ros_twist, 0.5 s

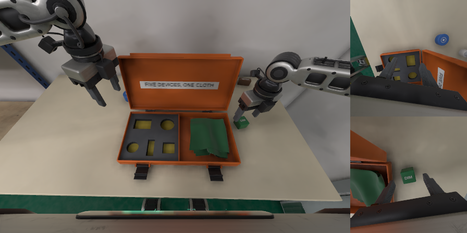R 409 -275 63, 0 0 -100, 26 -97 0, 74. L 392 195 196, 2 5 -100, 93 -36 0, 59. Base. Head 0 54. Camera 113 0 465, 59 0 -81, 0 -100 0

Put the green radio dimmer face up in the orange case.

right_twist: {linear: {x: 0.000, y: 0.000, z: 0.000}, angular: {x: 0.00, y: 0.00, z: 0.00}}
right_gripper: {position: 0.074}
left_twist: {linear: {x: 0.199, y: 0.111, z: -0.006}, angular: {x: -0.19, y: 0.04, z: 0.61}}
left_gripper: {position: 0.072}
cmd_vel: {linear: {x: 0.000, y: 0.000}, angular: {z: 0.000}}
head: {pan: 0.00, tilt: 0.00}
